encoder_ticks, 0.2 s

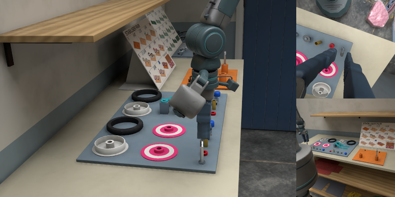R joints -15 50 99 -1 30 36, 579 150 105, 1 0 -100, 34 94 0, 26. Torso joints 320. Base. Camera 818 1022 536, -10 -93 -34, -99 13 -5
1872,2617,3174,2039,2392,2457,26,320,0,0,2048

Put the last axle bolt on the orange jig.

1877,2638,3165,2039,2381,2453,26,320,0,0,2048
